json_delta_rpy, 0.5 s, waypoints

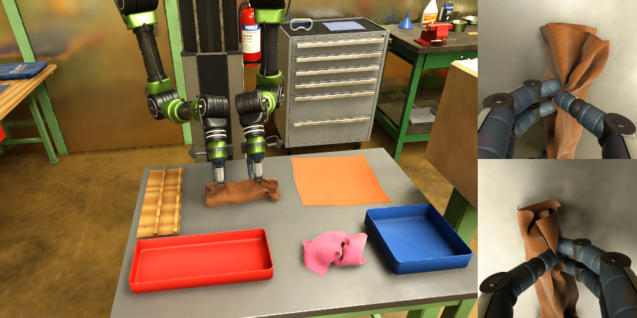R 474 57 906, 0 0 -100, -99 -16 0, 0, tips 0 -6 143, 12 6 145, -12 7 145. L 454 168 907, 0 0 -100, 98 19 0, 0, tips 0 5 142, 12 -6 145, -12 -6 145. Base. Camera 1353 162 1560, -84 -4 -54, -3 100 -4

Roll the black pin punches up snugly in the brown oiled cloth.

{"right": {"position": {"x": -0.1, "y": 0.1, "z": 3.5}, "thumb": {"thumb_x": 0.0, "thumb_y": 18.2, "thumb_z": -10.1}, "index": {"index_x": 0.0, "index_y": -16.1, "index_z": -8.1}, "middle": {"middle_x": 0.0, "middle_y": -15.1, "middle_z": -7.0}}, "left": {"position": {"x": -0.1, "y": -0.5, "z": 3.3}, "thumb": {"thumb_x": 0.0, "thumb_y": -23.5, "thumb_z": -15.7}, "index": {"index_x": 0.0, "index_y": 20.2, "index_z": -10.9}, "middle": {"middle_x": 0.0, "middle_y": 20.6, "middle_z": -10.8}}, "base": {"forward": 0.0, "left": -0.2, "turn_left": 0.0}}
